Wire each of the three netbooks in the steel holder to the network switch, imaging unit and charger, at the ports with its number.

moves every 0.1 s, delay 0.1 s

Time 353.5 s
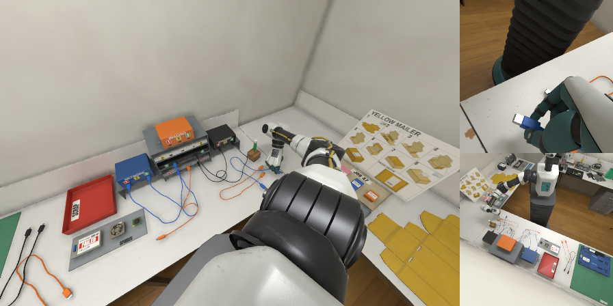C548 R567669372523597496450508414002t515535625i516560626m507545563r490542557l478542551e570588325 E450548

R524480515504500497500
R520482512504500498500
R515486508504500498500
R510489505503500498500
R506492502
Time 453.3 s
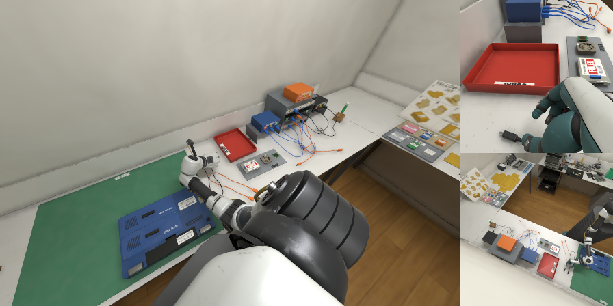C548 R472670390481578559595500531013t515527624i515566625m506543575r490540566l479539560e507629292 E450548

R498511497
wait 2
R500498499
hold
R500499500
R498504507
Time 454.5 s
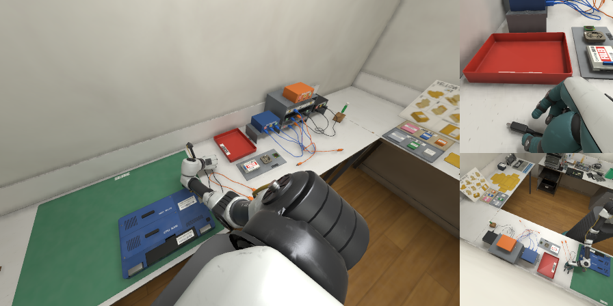C548 R469680398482578560596500529013t515527624i515566625m506543575r490540566l479539560e498622300 E450548

R498508505
R499505502
hold
hold
hold
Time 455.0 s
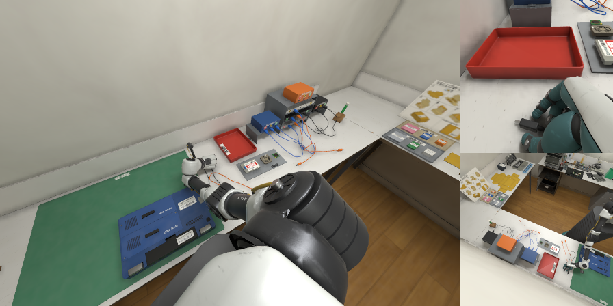C548 R468683400482578560596500529013t516527624i515566625m506543575r490540566l479539560e495620303 E450548

Rt499505500i500496500
hold
Rt499506500i500496500
Rt499505500i501496500
Rt499505500i501496500
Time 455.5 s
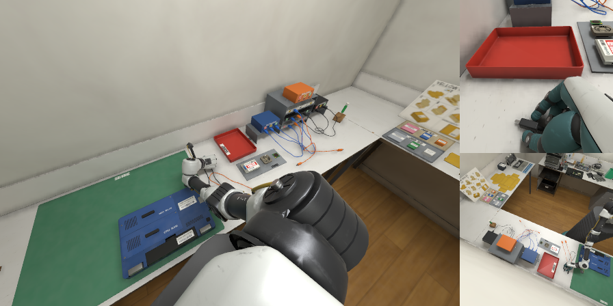C548 R468683400482578560596500529006t516531625i515562625m506543575r490540566l479539560e495620303 E450548

Rt498505499i500496500
Rt498506499i500496500
Rt499502499i500499500
Rt499506498i501495498m500500499r500500499l500500499
Rt500511496i502490496m501500497r500500497l500500497
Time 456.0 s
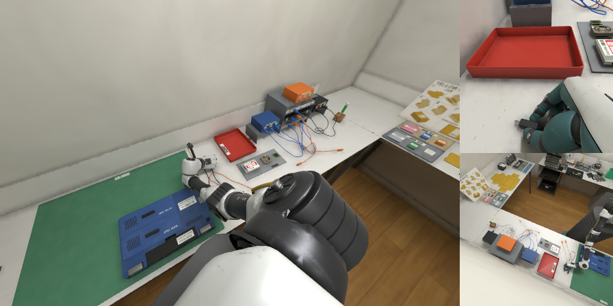C548 R468683400482578560596500529001t517535624i516559625m506543575r490540566l478539560e495620303 E450548

Rt500515495i502487495l501500497
R500496499m500500497r500500497
R500494499t499512496i501489496m500500497r500500497l501501498
R500494499t500510497i501490497m500500497l501500498
Rt501506498i501494498m500500497r500500497l500500498
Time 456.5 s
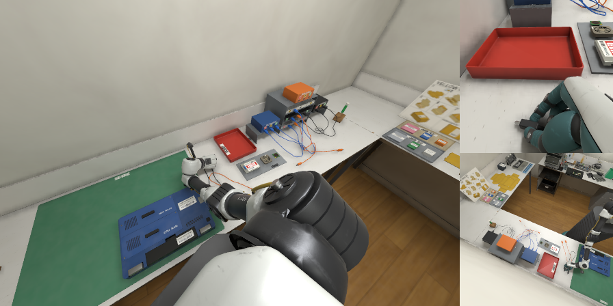C548 R468683400482578560596500529000t516536624i516558625m507543570r490540561l479540555e496620302 E450548

Rt501505499i501495499m500500497r500500497l500500498
R500497499i501495498m500500497r500501498
R500496499t500507498i501493498m500500497l500501498
R501492498501501500500t500510497i501491497r500501499
R502485497502501500500t501510497m500501498r500501498
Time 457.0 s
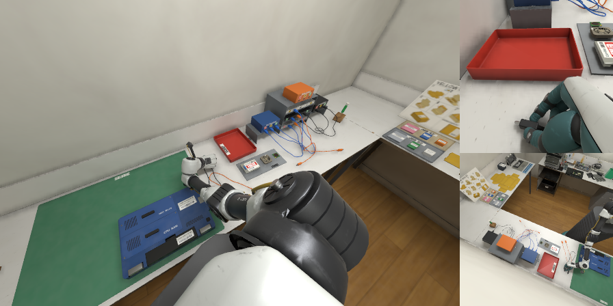C548 R468682400482578560596500529000t516536624i516558625m507544566r490541559l479541553e496621302 E450548

R504470495505502500500t501510497i501490497m500501498l500501499
R507458493506502500500r499501498l500501499
R508451491507502500500t501511496i502489496
R508451491507503500500t501514495i502487495r500501499
R507451490508503501500t502516494i503485494r500501499
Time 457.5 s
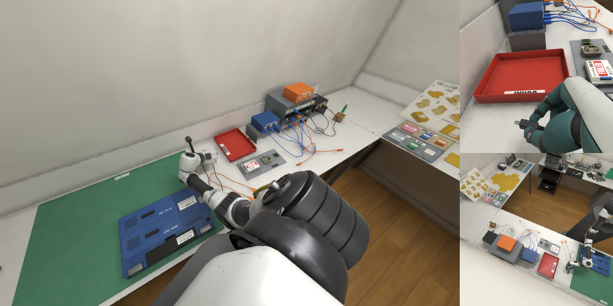C548 R471664398484572567597498526000t516536624i516558625m507545564r490542556l478542551e502625297 E450548

R506451490508502501500t502518493i503483493
R507452490507502501500t502520493i503481492
R507451490507502500500t503522492i504479491r500501500
R507451489507502501500m500501499
R507452489507502501500
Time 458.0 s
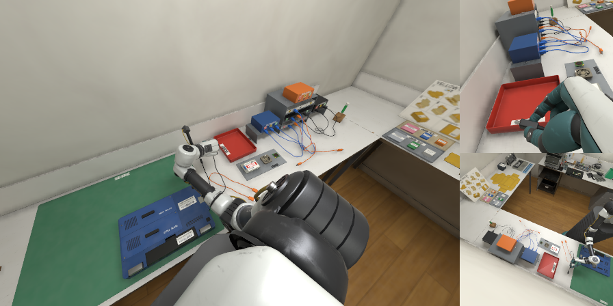C548 R474640393486563576598496522000t516537624i516558625m507545563r490543556l478542551e507628293 E450548

R507452490507502501500
R507452490507502501500
R506451491507502501500t502518493i503482493
R506451491507502501500t501511496i502489496l500500499
R505451492507502501500t501509497i502491497
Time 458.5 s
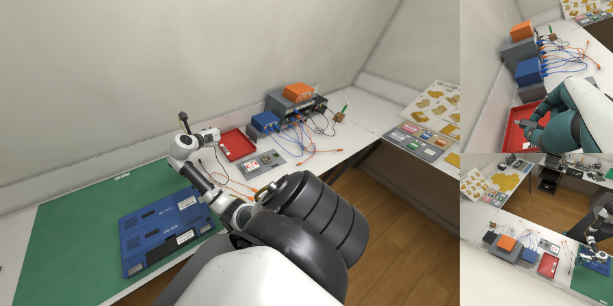C548 R478615389487553584598496518000t516537624i516558625m507546563r490543556l478542551e507628292 E450548

R505451492507502501500
R505451492507501502500
R506451492507501502500
R506450491507501501500
R505451490507502501500
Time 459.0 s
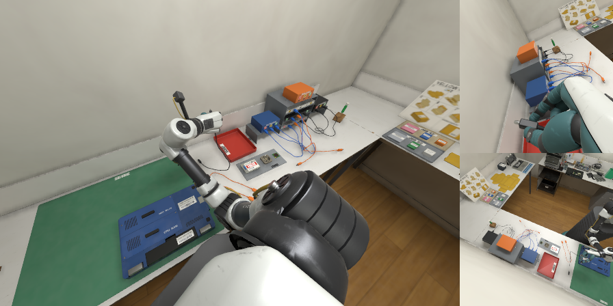C548 R482588385488542590599497515001t516536624i517558625m507546563r490543556l478542550e501625297 E450548

R504452489507502502500
R504452487507501502500
R504452485507501501500
R505453483507501501500
R507454481507502502500
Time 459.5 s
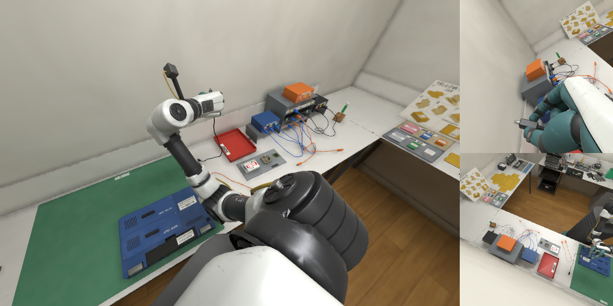C548 R484564379489531595599498512001t516536624i517558625m507546563r490543556l478542550e491619301 E450548

R510455480507502502500
R513456478507501501500
R516458477507501501500
R519460476508502502500
R522462477508502502500
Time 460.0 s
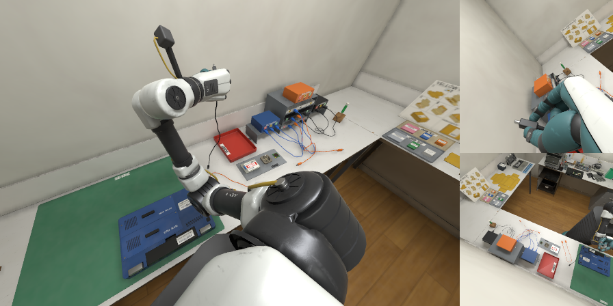C548 R490544370490520597599499510001t516536624i517558625m507546563r490543556l478542550e482612304 E450548

R521469479506501501500
R518476483505501500500
R513483487504501500500t502509497
R509487491
R505492494
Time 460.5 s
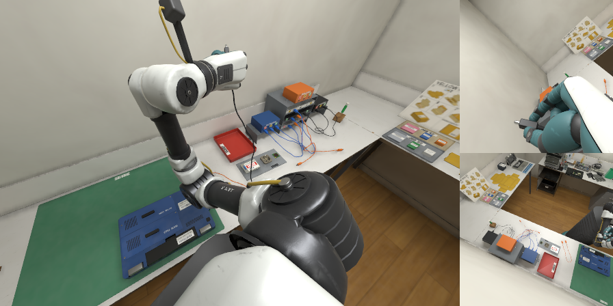C548 R499531362492511599600499508001t517536624i517558625m507546563r490543556l478542550e476605308 E450548

hold
hold
hold
hold
hold
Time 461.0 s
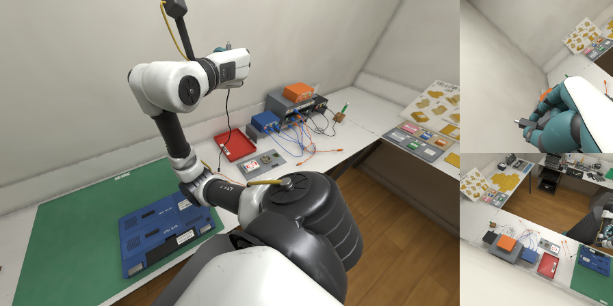C548 R500530361492511599600499508001t517536624i517558625m507546563r490543556l478542550e476604308 E450548

hold
hold
hold
hold
hold
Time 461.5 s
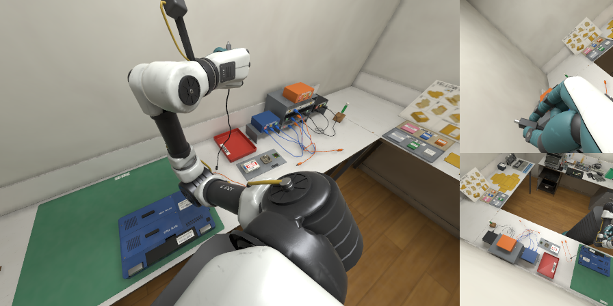C548 R500530361492511599600499508001t517536624i517558625m507546563r490543556l478542550e476604308 E450548

hold
hold
B499496498
B497489495
B494481490
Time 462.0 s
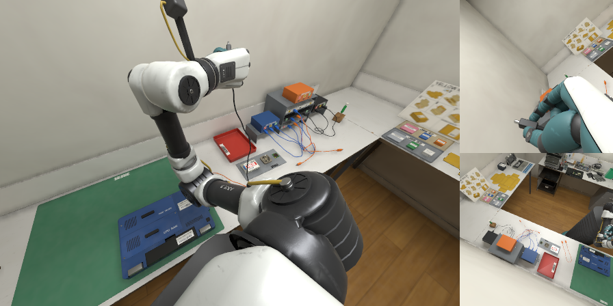C548 R500530361492511599600499508001t517536624i517558625m507546563r490543556l478542550e477604308 E450548

B491474486
R505499501500500501500 B489468483
B487463481
B486459479
B485456477
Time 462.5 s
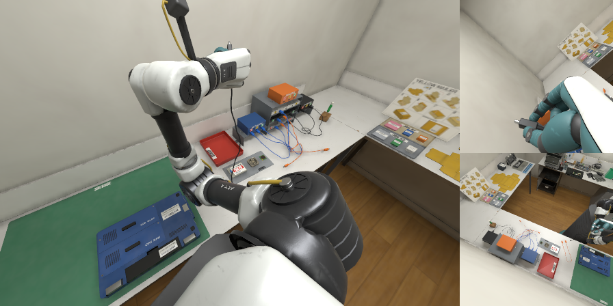C548 R500530361492511599600500508001t517536624i517558625m507546563r490543556l478542550e475604307 E450548

B485455476
B485457477
B485459478
B487463481
B489467483
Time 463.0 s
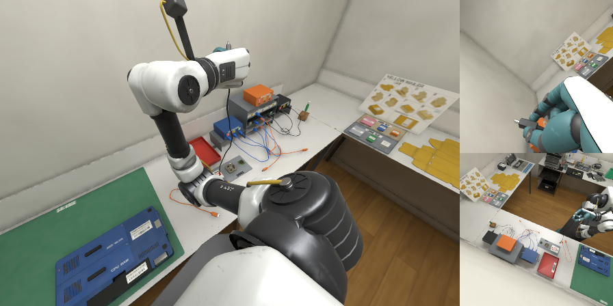C548 R500530361492511599600500508001t517536624i517558625m507546563r490543556l478542550e475604307 E450548

B491473486
B493480489
B496488494
B499495497
B499494497
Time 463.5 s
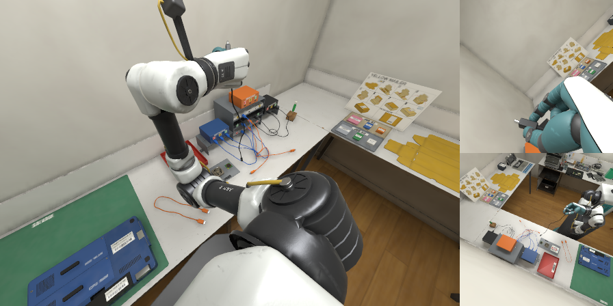C548 R499530361492511599600500508001t517536624i517558625m507546563r490543556l478542550e474604306 E450548

B498488494
B497478489
B496470485
B494462482
B493457479
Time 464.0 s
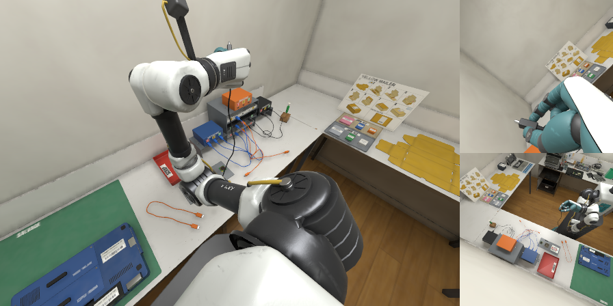C548 R501530362492511599600500508001t517536624i517558625m507546563r490543556l478542550e476604308 E450548

B492454477
B492453476
B492453476
B492454477
B493458479
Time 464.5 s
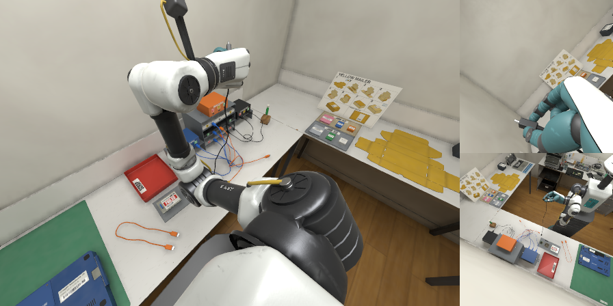C548 R500530361492511599600500508001t517536624i517558625m507546563r490543556l478542550e474604306 E450548

B494462481
B495469484
Ri501490496 B496477489
B498485493
hold
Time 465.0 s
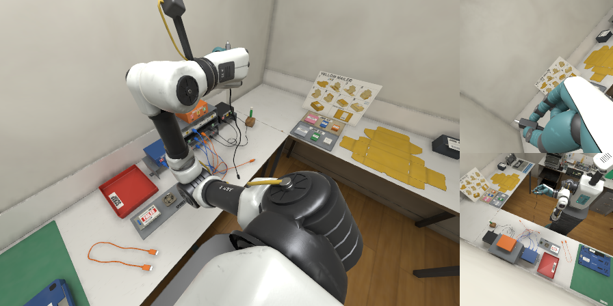C549 R499530360492511599600500508001t517536624i516558625m507546563r490543556l478542550e474604306 E450548

hold
hold
B500499500
hold
hold
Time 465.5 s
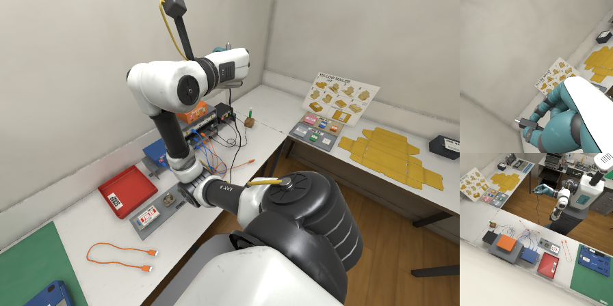C548 R500530361492511599600500508001t517536624i516558625m507546563r490543556l478542550e477604308 E450548

hold
hold
hold
hold
hold
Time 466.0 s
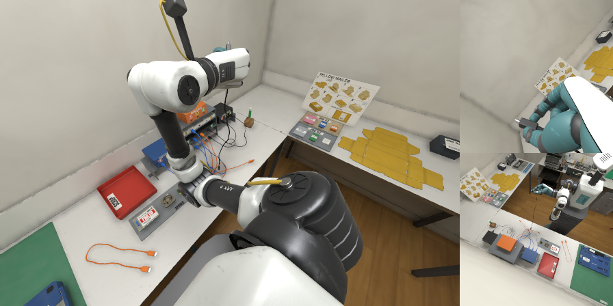C548 R500530361492511599600500508001t517536624i516558625m507546563r490543556l478542550e476604308 E450548

hold
hold
hold
hold
hold
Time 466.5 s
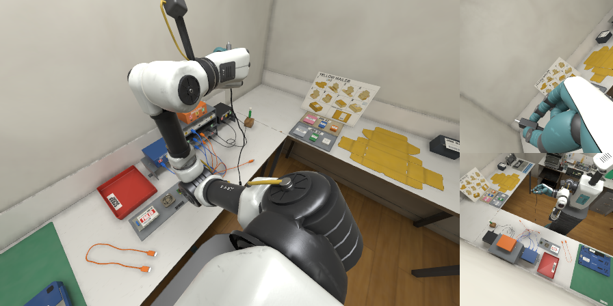C548 R500530361492511599600500508001t517536624i516558625m507546563r490543556l478542550e476604308 E450548

hold
hold
R500498498
hold
hold
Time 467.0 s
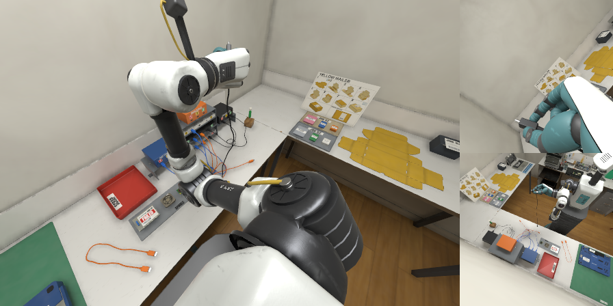C548 R500530361492511599600500508001t517536624i516558625m507546563r490543556l478542550e476604308 E450548

hold
hold
hold
hold
hold
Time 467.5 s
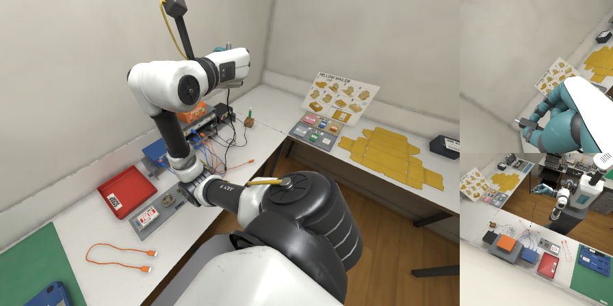C548 R500530361492511599600500508001t517536624i516558625m507546563r490543556l478542550e476604308 E450548

hold
hold
hold
hold
hold
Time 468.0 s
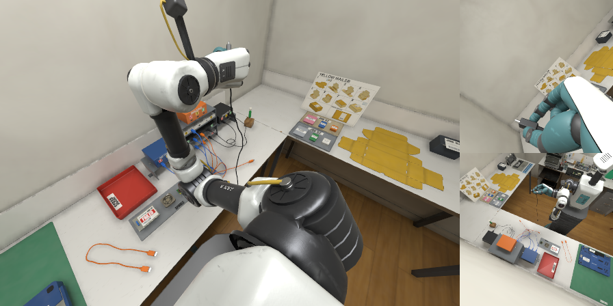C548 R500530361492511599600500508001t517536624i516558625m507546563r490543556l478542550e476604308 E450548

hold
hold
hold
hold
hold
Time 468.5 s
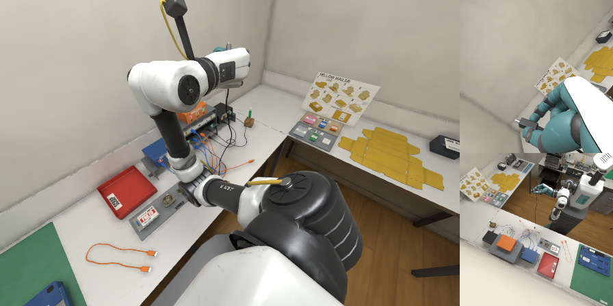C548 R500530361492511599600500508001t517536624i516558625m507546563r490543556l478542550e476604308 E450548

hold
Rt500509498
hold
hold
hold
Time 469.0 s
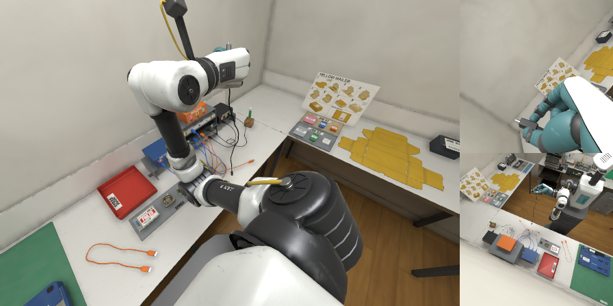C548 R500530361492511599600500508001t517535625i516557625m507546563r490543556l478542550e476604308 E450548

hold
hold
hold
hold
hold
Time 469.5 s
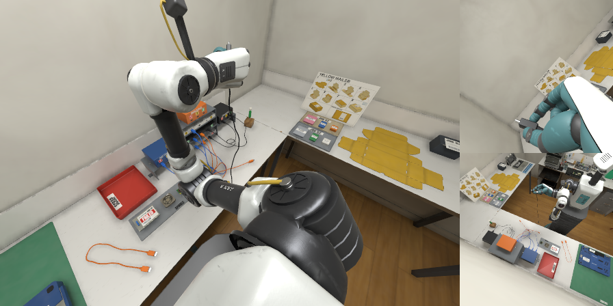C548 R500530361492511599600500508001t517535625i516558625m507546563r490543556l478542550e476604308 E450548

hold
hold
hold
Rt500510496
hold
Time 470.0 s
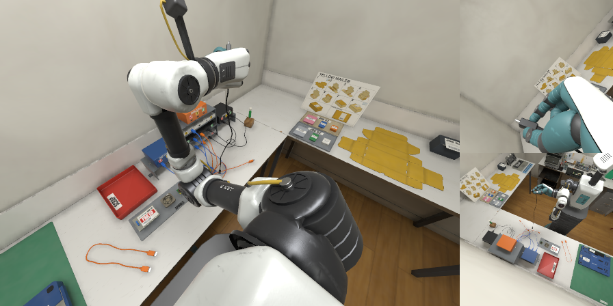C548 R500530361492511599600500508001t517535625i516558625m507546563r490543556l478542550e476604308 E450548

hold
hold
hold
hold
hold
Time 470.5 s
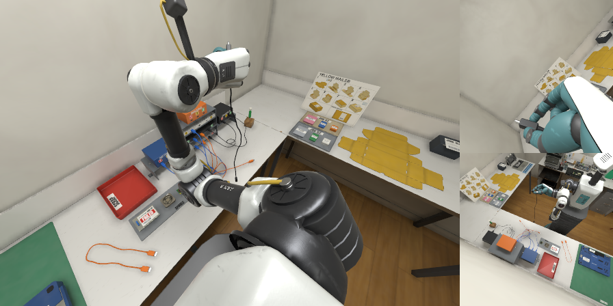C548 R500530361492511599600500508001t516535624i516558625m507546563r490543556l478542550e476604308 E450548

hold
hold
hold
hold
hold
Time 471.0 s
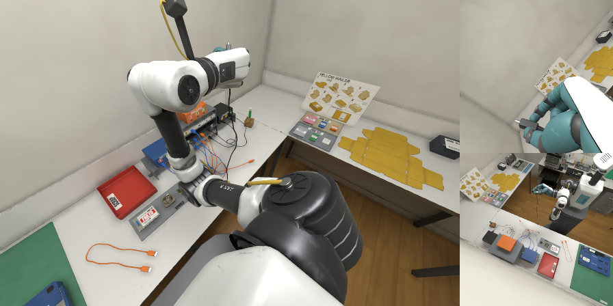C548 R500530361492511599600500508001t516535624i516558625m507546563r490543556l478542550e476604308 E450548

hold
hold
hold
hold
hold
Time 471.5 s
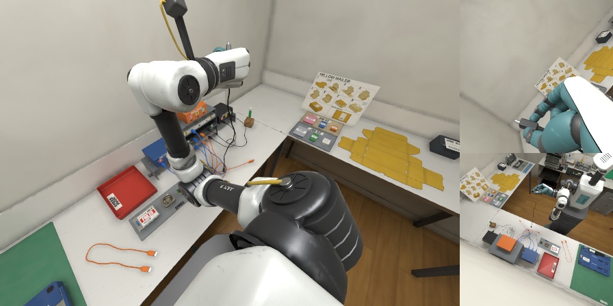C548 R500530361492511599600500508001t516535624i516558625m507546563r490543556l478542550e476604308 E450548

hold
hold
R498506498499500499500t501511497i501490497
R497516499498499499500t501512497i501489497
R496528500496499498500i502489496
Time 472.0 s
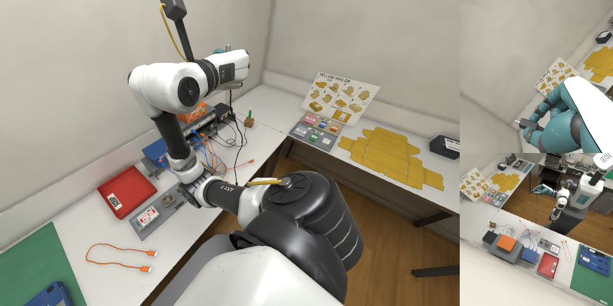C548 R499532361492512599600499508001t517536624i516558625m507546563r490543556l478542550e476605308 E450548

R497537502495499497500i502488496
R499542506494498496500
R503542510494498496500
R508539514495498496500t501513496i502487495
R511537517495498496500
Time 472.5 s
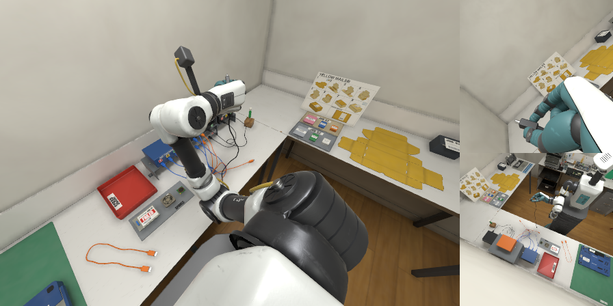C548 R499552365490521597599494511001t517536625i516558625m507546562r490543556l478542550e491619301 E450548

R514534521495498495500t502515495i503484494
R515532523495498495500t502518493i503482492
R515531525494498495500t502521492i504480491
R514530526493498495500t502523490i504478489
R512530527493497494500t502525489i504475488
